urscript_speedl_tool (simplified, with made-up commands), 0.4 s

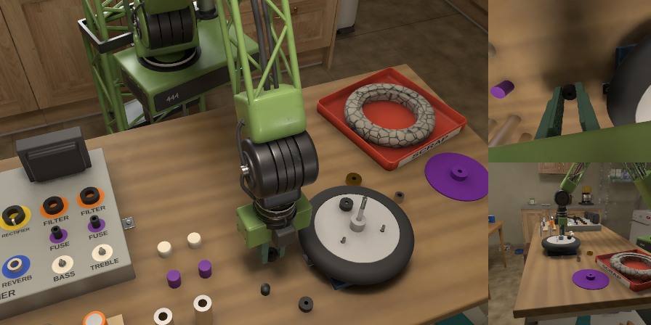R 50 750 480, 0 100 0, 91 0 41, 21. Base. Camera 769, 0 73 68, 100 0 0

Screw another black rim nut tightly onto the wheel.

speedl(in_tool([-0.015, 0.033, -0.109, 0.00, -0.01, -1.36]), a=5)
rq_move(255)
set_base([0.000, 0.000, 0.000])
